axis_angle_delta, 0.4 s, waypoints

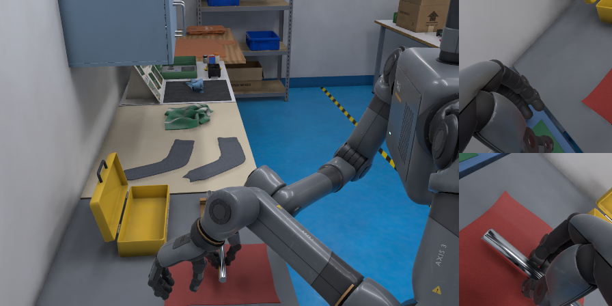R 500 38 798, -1 0 -100, 97 25 -1, 7, tips 17 34 122, 24 57 124, 6 58 124, -14 59 121. L 549 224 886, -1 -1 -100, -100 -2 1, 32, tips 17 -23 124, 26 -71 125, 6 -71 124, -15 -71 121. Base. Camera 351 889 1495, 13 -89 -43, -99 -14 -1

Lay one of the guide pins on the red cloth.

right position: 0.7 0.1 -1.3; gripper: 0.0; thumb: 0.0 1.8 -0.6; index: -0.1 -1.1 -0.4; middle: 0.0 -0.6 -0.3; ring: 0.0 -0.3 -0.1
left position: 0.0 0.0 0.0; gripper: 3.2; thumb: 0.0 0.0 0.0; index: 0.0 0.0 0.0; middle: 0.0 0.0 0.0; ring: 0.0 0.0 0.0
base: 0.0 0.0 0.0
